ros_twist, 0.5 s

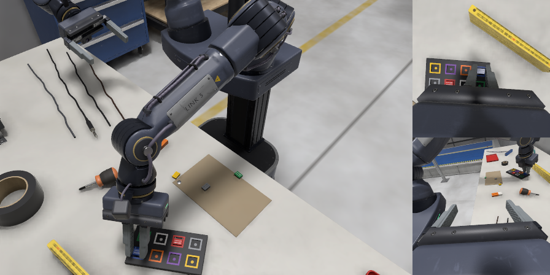R 456 -38 1036, -13 93 -36, 99 11 -6, 110. L 717 396 890, 37 26 -89, 57 -82 0, 17. Camera 816 683 1486, -49 -48 -72, -70 72 0

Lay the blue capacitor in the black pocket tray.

right_twist: {linear: {x: 0.000, y: 0.000, z: 0.000}, angular: {x: 0.00, y: 0.00, z: 0.00}}
right_gripper: {position: 0.110}
left_twist: {linear: {x: 0.002, y: 0.001, z: -0.005}, angular: {x: 0.00, y: 0.00, z: 0.00}}
left_gripper: {position: 0.013}
